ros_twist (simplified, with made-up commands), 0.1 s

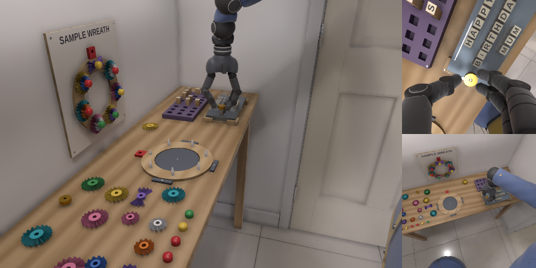R 760 -380 72, 0 0 -100, -76 -65 0, 28, tips 0 -26 176, 15 24 178, -15 25 178. Base. Camera 218 540 478, 51 -74 -45, -83 -56 0

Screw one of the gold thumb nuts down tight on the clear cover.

twist: {linear: {x: -0.002, y: 0.005, z: 0.001}, angular: {x: 0.00, y: 0.01, z: 1.79}}
gripper: {position: 0.028}
thumb: {thumb_x: 0.000, thumb_y: 0.000, thumb_z: 0.000}
index: {index_x: 0.000, index_y: 0.000, index_z: 0.000}
middle: {middle_x: 0.000, middle_y: 0.000, middle_z: 0.000}
cmd_vel: {linear: {x: 0.000, y: 0.000}, angular: {z: 0.00}}
